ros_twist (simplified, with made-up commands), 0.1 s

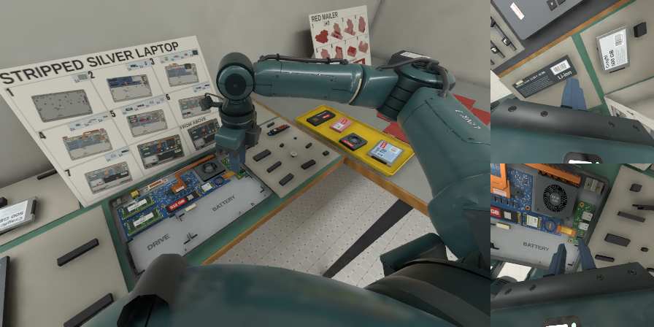R 424 -125 59, 0 0 -100, 73 -68 0, 25. L 368 369 111, -1 0 -100, 92 -38 -1, 0. Base. Head -20 46. Camera 105 -28 400, 66 -24 -72, -34 -94 0

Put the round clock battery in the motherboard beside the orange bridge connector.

right_twist: {linear: {x: 0.032, y: -0.261, z: 0.002}, angular: {x: 0.04, y: 0.01, z: 1.58}}
right_gripper: {position: 0.027}
left_twist: {linear: {x: 0.000, y: 0.000, z: 0.000}, angular: {x: 0.00, y: 0.00, z: 0.00}}
left_gripper: {position: 0.000}
cmd_vel: {linear: {x: 0.000, y: 0.000}, angular: {z: 0.00}}
head: {pan: 0.00, tilt: 0.00}
